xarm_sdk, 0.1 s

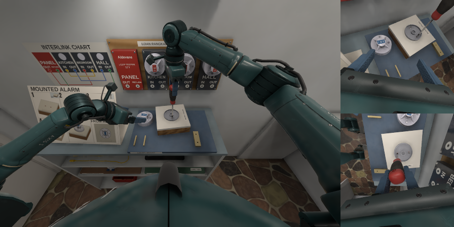R 536 -18 1070, 3 0 -100, 96 26 3, 33. L 463 155 994, 56 -42 -71, -59 -81 2, 105. Base. Head -1 45. Camera 110 -1 1351, 71 -1 -71, -1 -100 0
right.set_servo_cartesian([535.8, -18.3, 1070.0, 178.2, 0.2, 105.2])
right.set_gripper_position(252)
left.set_servo_cartesian([462.9, 155.3, 994.0, 178.7, -44.8, -35.1])
left.set_gripper_position(811)
base.move(0.0, 0.0, 0.0)
head.move(-0.5, 45.0)

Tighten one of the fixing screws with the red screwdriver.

right.set_servo_cartesian([535.8, -18.2, 1070.0, 178.7, 1.0, 134.8])
right.set_gripper_position(0)
left.set_servo_cartesian([463.1, 155.3, 993.8, 178.7, -44.8, -35.1])
base.move(-0.1, -0.1, 0.0)
